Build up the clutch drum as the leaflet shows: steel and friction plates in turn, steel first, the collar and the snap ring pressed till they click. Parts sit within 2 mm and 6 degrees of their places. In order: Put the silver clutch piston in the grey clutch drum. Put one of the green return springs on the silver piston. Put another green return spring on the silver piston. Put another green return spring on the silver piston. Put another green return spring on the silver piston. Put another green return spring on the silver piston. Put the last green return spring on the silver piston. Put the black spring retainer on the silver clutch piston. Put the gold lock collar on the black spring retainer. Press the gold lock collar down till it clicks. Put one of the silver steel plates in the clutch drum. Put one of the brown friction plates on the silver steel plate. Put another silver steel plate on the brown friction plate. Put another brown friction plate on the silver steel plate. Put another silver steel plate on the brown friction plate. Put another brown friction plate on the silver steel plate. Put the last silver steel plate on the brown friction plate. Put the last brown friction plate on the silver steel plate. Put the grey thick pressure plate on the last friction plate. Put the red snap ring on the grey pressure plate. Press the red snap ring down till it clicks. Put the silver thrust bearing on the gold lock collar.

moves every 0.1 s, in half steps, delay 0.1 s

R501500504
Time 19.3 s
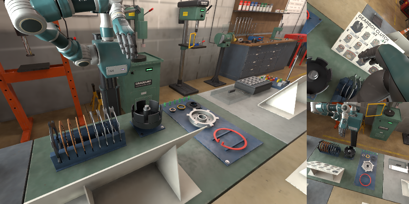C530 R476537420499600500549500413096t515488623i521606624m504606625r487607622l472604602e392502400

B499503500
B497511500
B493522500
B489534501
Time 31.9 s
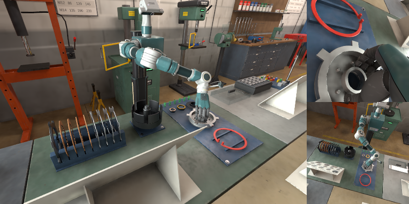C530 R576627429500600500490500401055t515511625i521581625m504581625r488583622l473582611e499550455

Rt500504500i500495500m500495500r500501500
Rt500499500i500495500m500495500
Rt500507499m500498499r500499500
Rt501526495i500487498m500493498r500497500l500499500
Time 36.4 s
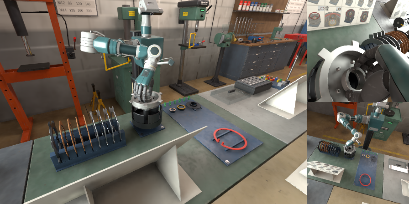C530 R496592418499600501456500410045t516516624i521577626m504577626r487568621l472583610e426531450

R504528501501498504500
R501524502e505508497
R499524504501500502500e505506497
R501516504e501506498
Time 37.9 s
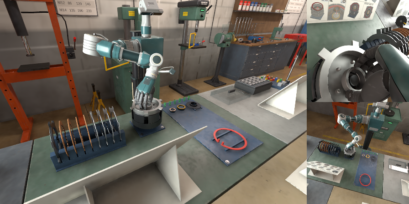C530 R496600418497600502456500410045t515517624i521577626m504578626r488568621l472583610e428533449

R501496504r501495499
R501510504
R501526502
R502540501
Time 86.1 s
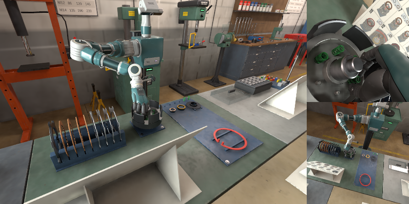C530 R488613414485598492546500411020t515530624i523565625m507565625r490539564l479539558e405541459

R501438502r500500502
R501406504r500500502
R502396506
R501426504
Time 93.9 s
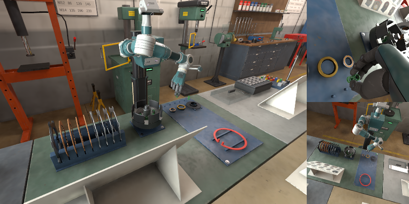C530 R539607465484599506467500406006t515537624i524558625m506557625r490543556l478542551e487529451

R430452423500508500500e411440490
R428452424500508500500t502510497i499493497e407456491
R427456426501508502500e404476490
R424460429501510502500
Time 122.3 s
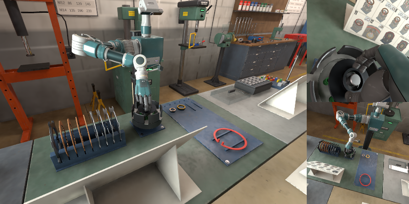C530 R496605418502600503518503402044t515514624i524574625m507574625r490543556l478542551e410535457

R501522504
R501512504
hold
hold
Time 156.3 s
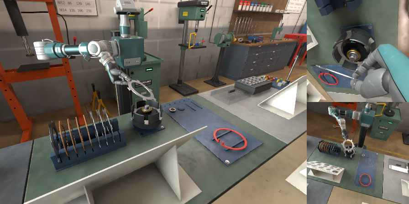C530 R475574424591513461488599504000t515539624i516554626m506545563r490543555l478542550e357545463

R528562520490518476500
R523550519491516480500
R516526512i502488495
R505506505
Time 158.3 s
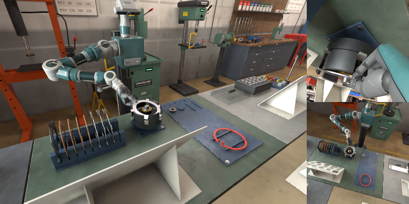C530 R480604428577494437515598509000t515540624i516554626m506545563r490543555l478542550e362570460

R501508504518500530500t503509497e525492477
R499504504521500534500
R501506504522500536500
R501508504520500536500
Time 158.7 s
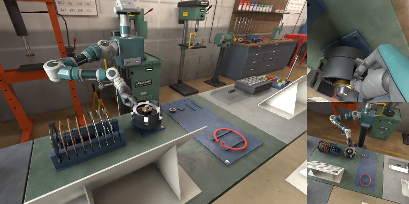C530 R480607428576519438493597521000t515540624i516553626m506545563r490543555l478542550e368569454

R503504503519500534500
R501500504512500522500
hold
R499500504
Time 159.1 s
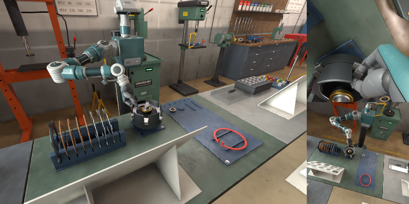C530 R480609428570539441475592531000t516540623i516553626m506545563r490543555l478542550e375569450

R501500504500502500500
hold
hold
hold
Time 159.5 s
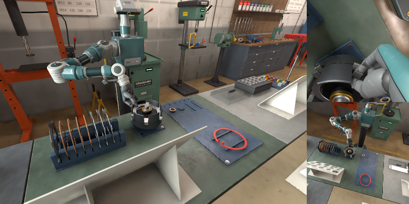C530 R480610428570539440475592531000t516540623i516553626m506545563r490543555l478542550e375569450

hold
hold
R501500502
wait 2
R501500504
hold
Rt500504499i501494498
Rt499500500i500499500
Rt500499500i500501500
Rt500498500i500501500
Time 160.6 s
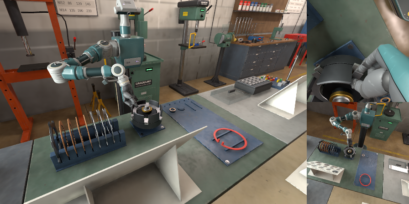C530 R480610428570539440475592531000t515540624i516555626m506545563r490543555l478542550e375569450

Rt501497500i500501499
Rt500497500i499502499
Rt500497500i499503499
Rt500499500i499504500
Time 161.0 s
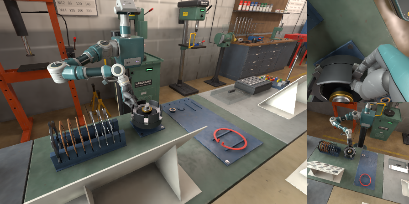C530 R480610428570539440475592531000t516537624i516556625m506545563r490543555l478542550e375569450

Ri499505500
Ri499505501
Ri499506501
hold
R495502505i499506502
R487502512i499507502
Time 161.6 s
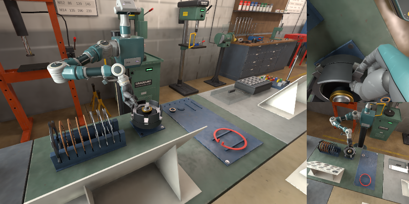C530 R480609428570539440475592531000t516536624i516557624m506545563r490543555l478542550e375569450

R477502516
R473502517i499507501
R475502517
R477502516i499505501
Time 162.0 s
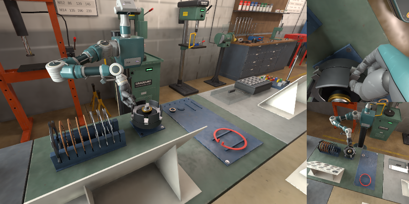C530 R475610431570539440475592531002t516536624i516560625m506545563r490543555l478542550e370567452

R483500513
Rt500499500i500499500m500500502r500499502l500499501
Ri500497499m500499506r500498506l501498505
Rt499498500m500499504r500498505l500498504
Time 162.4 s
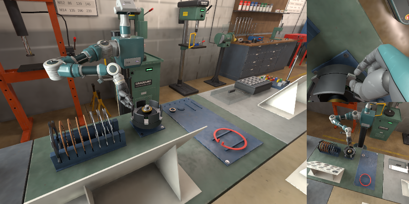C530 R473610432570539440475592531003t516536624i515563626m506545564r490543556l478541551e368567454

Rt499498501m500499507r500497504l501499506
R497484503500494506500m500501504r500498504
R491458504502484516500i500499500m500501504l501500504
R488436503502478524500m500500502l500500502
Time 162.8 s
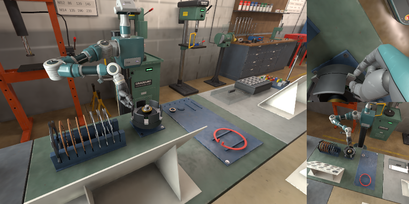C530 R472606433571543444469590530004t515534624i515561625m506545571r490539563l479540558e368565453

R488430503503476526500m500500502r500500502
R489434499501476527500
R488440495501476527500m500500502r500501501
R488446485501476527500r500501501
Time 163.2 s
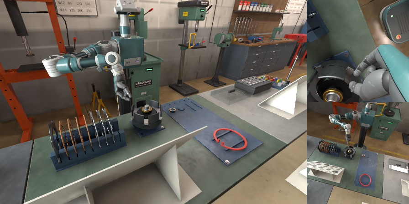C530 R469595432570555455451583525004t515534625i515561625m506544573r490539565l479539559e372560450

R488452476503474526500m500499501e521472484
R487458466503474528500
R488464462501474529500
R487468458501474529500
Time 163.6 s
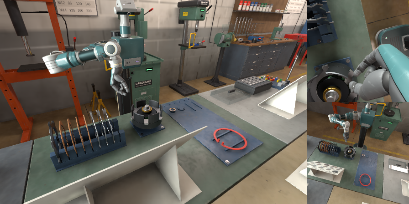C530 R466587427565569468432572515003t515534625i515560625m506544574r491540566l479540559e377555446

R486468456501474529500
R484470453501474529500
R481472451499474529500
R479476450499474529500
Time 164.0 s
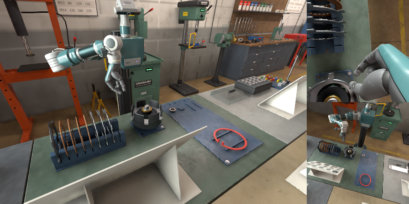C530 R463581417555581481417556501003t515534625i516560625m506543574r491540566l479540559e384551443

R475480451501476529500e510434499
R473488451501476527500e502422506
R467490451498478523500e502440506
R463498452500478523500e507464502
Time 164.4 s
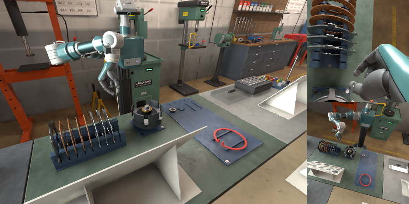C530 R457578407541591490409539486003t515534625i516560625m506543574r491540566l479540559e386539443

R459502447500478525500e505462505
R456506443501478527500e506460507
R454506442499476527500e509468504
R449506441499476527500e510482499
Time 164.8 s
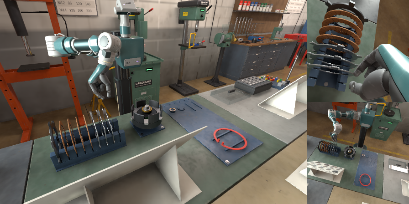C530 R448579395525597496407523472003t515534625i516560625m506543574r491540566l479540559e387532444

R449508441501476527500
R451510440501476527500
R451510440499474527500
R461508454499480521500
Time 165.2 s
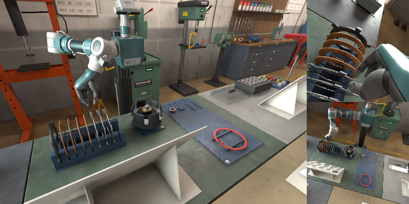C530 R437581382507600500411506456003t515534625i516560625m506543574r491540566l479540559e389531443

R482502478499490511500
hold
hold
hold
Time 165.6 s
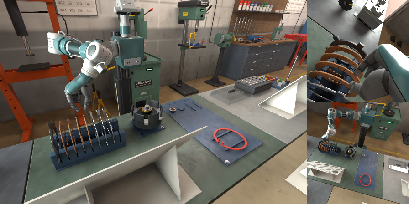C530 R432582377500600500414500450003t515534625i516560625m506543574r491540566l479540559e390531443

hold
R500518500
R499536496
R499548496
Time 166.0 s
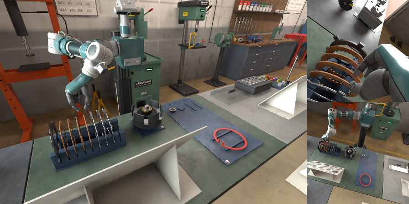C530 R432585376500600500414500450003t515534625i516560625m506543574r491540566l479540559e390533443

R500546500
R501540504
R501530504
R501516504
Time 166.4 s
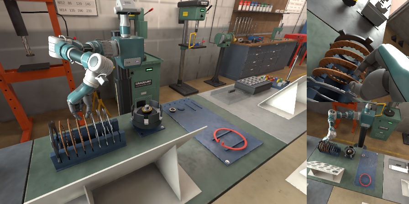C530 R432593376500600500414500450003t515534625i516560625m506543574r491540566l479540559e390536442

hold
hold
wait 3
R501496504
hold
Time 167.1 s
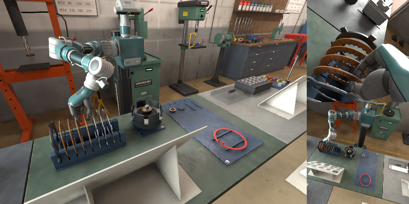C530 R432595376500600500414500450003t515534624i516560625m506543574r491540566l479540559e390536442

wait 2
Rt500505500i500495500
hold
Rt500505500i500495500
Rt500505500i501495500
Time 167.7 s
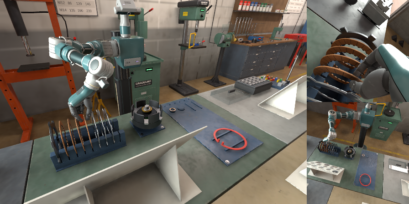C530 R432595376500600500414500450000t515538625i516556626m506543574r491540566l479540559e390536442

Rt500505500i501495500
Rt501503499i501497499
Rt501507497i501493497m500500498r500500498l500500499
Rt502511495i502489495m500500497r500500497l501500497
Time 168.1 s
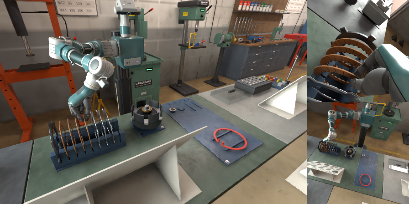C530 R432595376500600500414500450000t515538625i517552626m506543574r491540566l479540559e390536442

Rt501513495i501492496m500500497
Rt501514495i501494496m500500497r500500497
Rt501513496m500500497r500500497l500500498
Rt501513495m500500497l500500498
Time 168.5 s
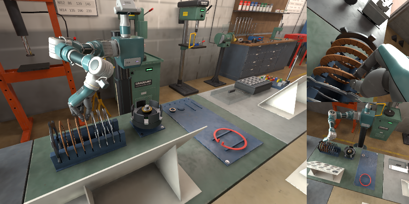C530 R432595376500600500414500450000t515540624i516553625m506544570r491540562l479540556e390536442

Rt502510496i502490496m500500497r499500497l500500498
Rt501509497m500500497r499500497l500501498
hold
R501486502m500500497r500501498l500501498
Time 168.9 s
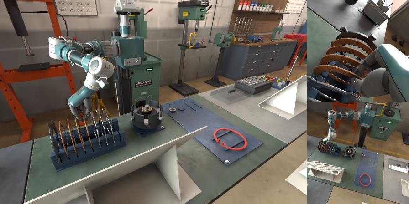C530 R432595376500600500414500450000t515541624i517554625m506544567r490540559l479540553e390536442

R501468502
R501442504
R502418506m500501498r500501499l500501499
R501400504
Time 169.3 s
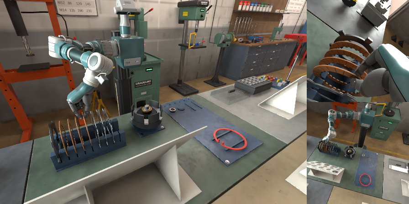C530 R432587376500600500414500450000t515541624i517554625m507544564r490541557l478541552e390533443

R501394504e512456507
R501394504r500501499
R501392504e520448511
R501396504e522446513
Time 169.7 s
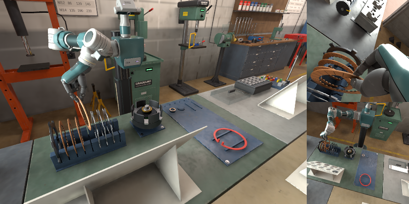C530 R432566376500600500414500450000t515541624i517554625m507545563r490542556l478542551e392523445

R503404505500500500500e524452512
R505420511501502496500e519464510
R508440516501504489500e513468511
R512460524504508483500e504472514
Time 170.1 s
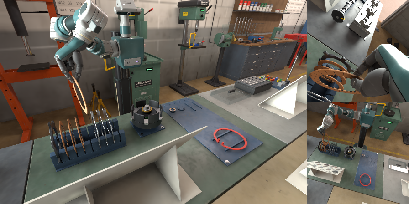C530 R433547377503600501413503451000t515541624i517554625m507545563r490542556l478542551e395514448

R519476534504514476500e493478514
R525490541505518470500t502510496r499501500e482490511
R526502545506518467500e473504507
R527510547506518466500e466514505
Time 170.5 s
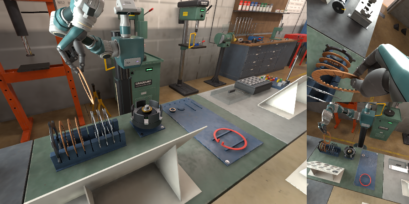C530 R438544384520598502410519460000t515541624i517554625m507545563r490543556l478542551e392512450

R526510545506518467500
R526510545506518467500
R526510543506516467500
R524512545506516467500
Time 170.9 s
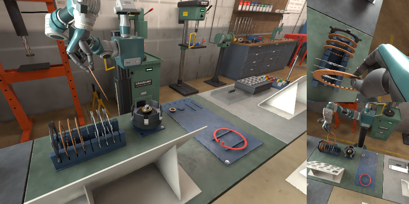C530 R444547392542591502413541472000t515541624i517554625m507545563r489543556l478542551e384515451

R524512545508516467500t503510497
R526512545508518467500
R526512543506518467500
R526512543506516467500
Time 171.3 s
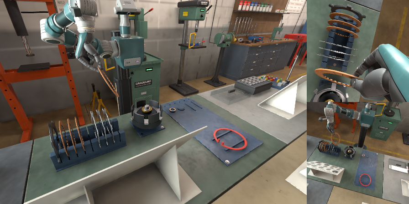C530 R450549401562579499422561485000t515540624i517554625m507545563r489543556l478542551e376521453

R526512545506516467500
R526512545506516467500
R527514547506518467500
R528516544506518466500
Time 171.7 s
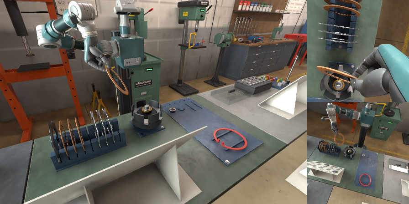C530 R455551409578563494437577496000t515540624i517554625m507545563r489543556l478542551e368528456

R531520546504518466500
R529526542502518468500
R530532538501518471500
R531542533497518474500
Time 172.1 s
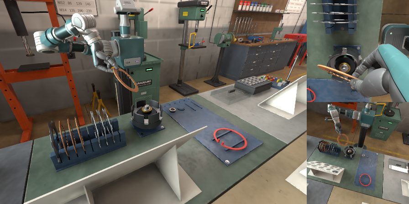C530 R463556418589542482459591506000t515540624i517554625m507545563r489543556l478542551e361535460

R534552528494518477500
R536558526492520477500
R537562523492520477500
R538564525490520478500
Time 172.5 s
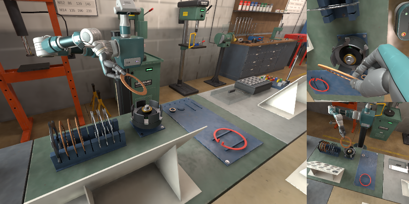C530 R470567423591526468475597507000t515540624i517554625m507545563r489543556l478542551e358541462

R540566525490522478500
R540566525490522478500
R540566525490520478500
R533550522491514482500
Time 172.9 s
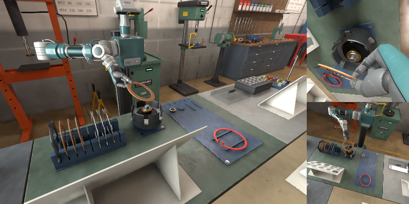C530 R477578426589511455490599504000t515540624i517554625m507545563r489543556l478542551e360544460

R518526514495508489500
hold
hold
hold
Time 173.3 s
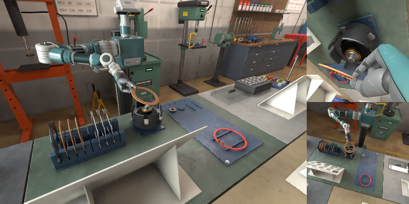C530 R480583428587504450497600502000t515540624i517554625m507545563r489543556l478542551e361545458

R508514500506502500500e509490494
R514528498510506499500e517494485
R516534498512506499500e521500484
R510534499510506497500
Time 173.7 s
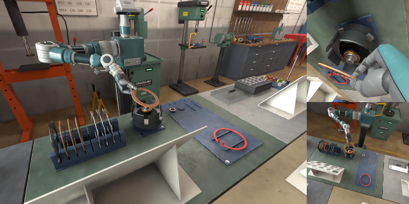C530 R481587427585506448497600507000t515540624i517553625m507545563r489543556l478542551e364544456

R504532501
R503530503
R503530503
R502530501
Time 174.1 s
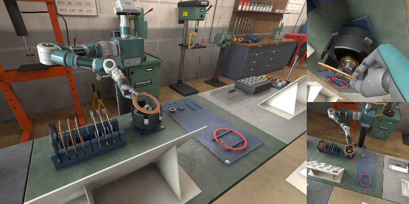C530 R482593427585507447498599510000t515540624i517554625m507545563r489543556l478542551e366547454

R502532501
R501530502501500502500
R497526505507500511500
R494524508512500522500
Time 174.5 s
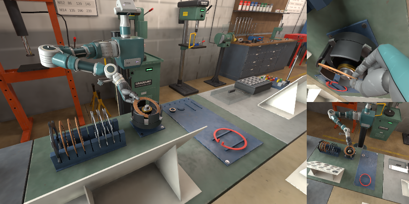C530 R483600427584508447497599511000t516540624i517554625m507545563r489543556l478542551e367548453

R494522508515500527500e527472485
R496524507516500529500
R497522505516500529500
R497522505515500527500
